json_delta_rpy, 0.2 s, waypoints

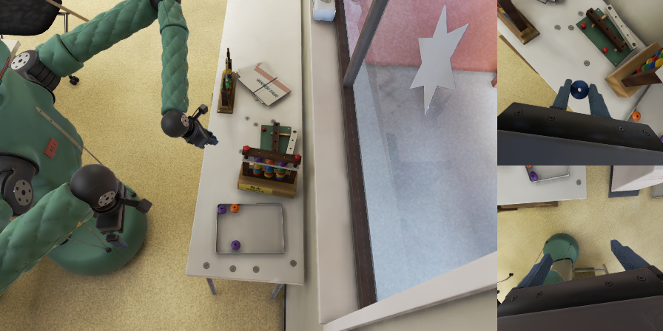R 470 -403 384, 0 0 -100, 0 -100 0, 110. L 694 -7 153, 52 25 -82, 44 -90 1, 32. Base. Camera 731 -736 1221, 7 49 -87, 99 -10 3

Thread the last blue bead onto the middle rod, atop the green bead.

{"right": {"position": {"x": 0.2, "y": 0.0, "z": 0.4}, "rotation": {"roll": -0.1, "pitch": 0.1, "yaw": 0.0}}, "left": {"position": {"x": -9.2, "y": 59.7, "z": 15.3}, "rotation": {"roll": 0.5, "pitch": 0.2, "yaw": -6.7}, "grip": 0.01}, "base": {"forward": 0.1, "left": 0.0, "turn_left": 0.0}}
